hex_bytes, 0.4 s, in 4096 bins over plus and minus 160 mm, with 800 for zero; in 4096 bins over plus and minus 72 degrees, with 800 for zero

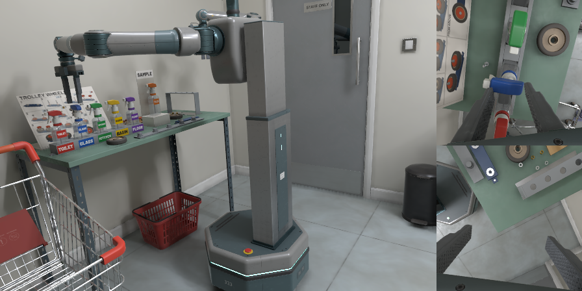R -83 5 2229, 0 100 0, -27 0 96, 125. L -702 155 1570, 0 100 0, 94 0 -34, 52. Base. Camera 1222, -2 26 96, 100 8 0

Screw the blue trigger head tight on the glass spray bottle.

8008008008008008000528027FD8FC80180048D985800800800
